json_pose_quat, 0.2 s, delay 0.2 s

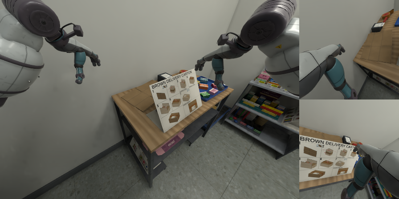R 651 -303 312, 0 0 -100, 100 0 0, 119, tips 21 -45 130, 30 160 131, 6 160 131. L 704 259 330, 0 -1 -100, -100 0 0, 119, tips 22 45 130, 30 -160 130, 6 -160 131. Base. Camera 225 -4 535, 79 -4 -61, -6 -100 0
{"right": {"position": [0.651, -0.303, 0.312], "rotation": [0.001, 0.707, 0.707, -0.002], "gripper": 0.119, "thumb": [0.021, -0.045, 0.130], "index": [0.030, 0.160, 0.131], "middle": [0.006, 0.160, 0.131]}, "left": {"position": [0.704, 0.259, 0.330], "rotation": [0.002, 0.707, -0.707, 0.002], "gripper": 0.119, "thumb": [0.022, 0.045, 0.130], "index": [0.030, -0.160, 0.130], "middle": [0.006, -0.160, 0.131]}, "base": [0.000, 0.000, 0.000]}

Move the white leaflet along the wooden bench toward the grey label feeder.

{"right": {"position": [0.651, -0.304, 0.312], "rotation": [0.001, 0.707, 0.707, -0.001], "middle": [0.006, 0.160, 0.132]}, "left": {"position": [0.704, 0.258, 0.331], "rotation": [0.001, 0.707, -0.707, 0.002], "index": [0.030, -0.160, 0.131], "middle": [0.006, -0.161, 0.131]}, "base": [0.007, -0.062, 0.050]}
